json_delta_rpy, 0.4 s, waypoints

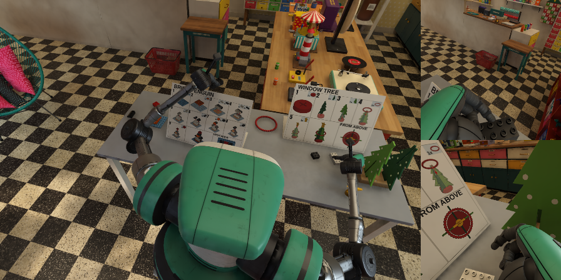R 749 -297 73, 55 41 -73, 60 -80 1, 51, tips 15 2 124, 15 92 125, 6 43 74, -10 40 66, -21 39 60. L 604 351 337, 67 -25 -70, -35 -94 0, 15, tips 15 -25 124, 16 -65 125, 7 -44 68, -9 -40 60, -20 -38 56. Base. Camera -141 -93 929, 56 35 -75, 54 -84 1

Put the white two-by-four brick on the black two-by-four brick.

{"right": {"position": {"x": 2.3, "y": 2.1, "z": -6.9}, "grip": 0.47, "thumb": {"thumb_x": 0.0, "thumb_y": 6.0, "thumb_z": 0.0}, "index": {"index_x": 0.0, "index_y": -7.0, "index_z": 0.0}, "middle": {"middle_x": 0.0, "middle_y": 0.0, "middle_z": -0.7}, "ring": {"ring_x": -0.1, "ring_y": 0.2, "ring_z": 0.0}, "little": {"little_x": 0.3, "little_y": 0.0, "little_z": -0.7}}, "left": {"position": {"x": 0.3, "y": -0.2, "z": -0.5}, "rotation": {"roll": 0.1, "pitch": 0.0, "yaw": 0.1}, "grip": 0.00, "thumb": {"thumb_x": 3.4, "thumb_y": -32.8, "thumb_z": -12.2}, "index": {"index_x": 5.3, "index_y": 30.3, "index_z": -13.9}, "middle": {"middle_x": 0.0, "middle_y": 0.0, "middle_z": -0.1}, "ring": {"ring_x": -0.2, "ring_y": -0.2, "ring_z": -0.2}, "little": {"little_x": 0.6, "little_y": 0.1, "little_z": 0.2}}, "base": {"forward": -0.1, "left": 0.1, "turn_left": 0.0}}
